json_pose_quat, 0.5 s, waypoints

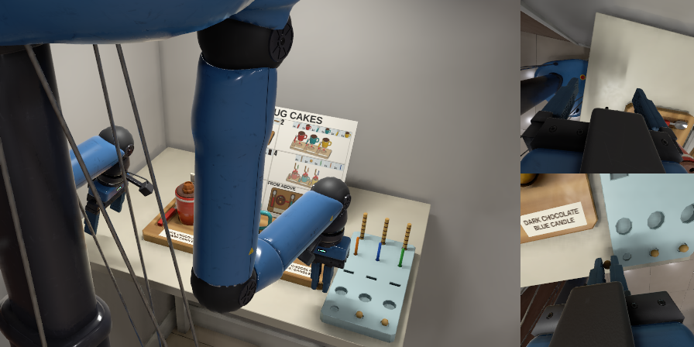R 354 -229 71, 0 0 -100, 21 -98 0, 14. L 216 293 102, -7 27 -96, 97 24 0, 94. Base. Camera -432 -582 843, 72 47 -51, 56 -83 3
{"right": {"position": [0.354, -0.229, 0.071], "rotation": [0.002, 0.994, 0.107, 0.000], "gripper": 0.014}, "left": {"position": [0.216, 0.293, 0.102], "rotation": [0.113, -0.608, -0.781, -0.087], "gripper": 0.094}, "base": [0.000, 0.000, 0.000]}

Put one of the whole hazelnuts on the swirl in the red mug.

{"right": {"position": [0.380, -0.042, 0.117], "rotation": [0.003, 0.994, 0.112, 0.001], "gripper": 0.010}, "left": {"position": [0.217, 0.293, 0.102]}}
